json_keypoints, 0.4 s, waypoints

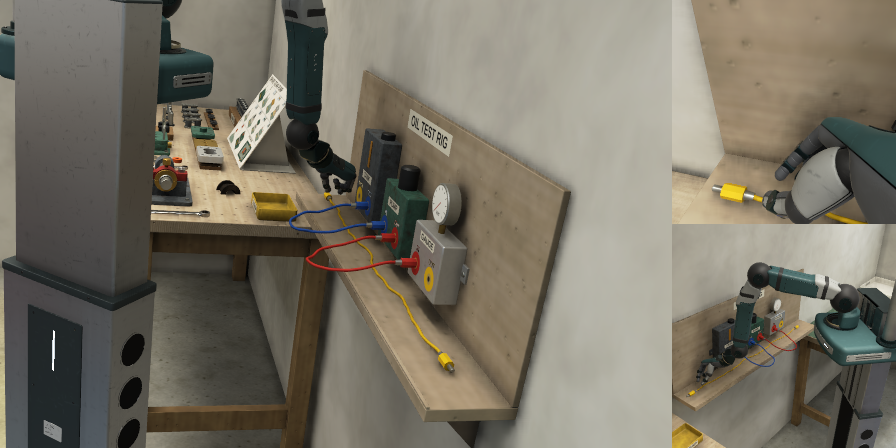R 616 -160 47, 48 33 -81, 52 -85 -4, 7, tips 15 31 124, 15 63 126, 6 43 74. Base. Camera -1061 -933 584, 86 39 -32, 45 -88 13
{"arm": {"points": [557.8, -200.0, 144.0, 608.8, -148.6, 47.4, 622.5, -171.4, 46.2], "thumb": [14.9, 31.5, 124.0], "index": [15.1, 62.9, 125.8], "middle": [6.3, 43.2, 74.1]}, "base": [0.0, 0.0, 0.000]}

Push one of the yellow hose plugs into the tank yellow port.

{"arm": {"points": [576.4, -188.6, 143.1, 625.0, -135.6, 46.1, 639.6, -157.8, 45.0], "thumb": [14.6, 32.0, 124.2], "index": [14.9, 63.5, 125.8], "middle": [6.6, 43.3, 73.7]}, "base": [0.1, 0.0, 0.000]}
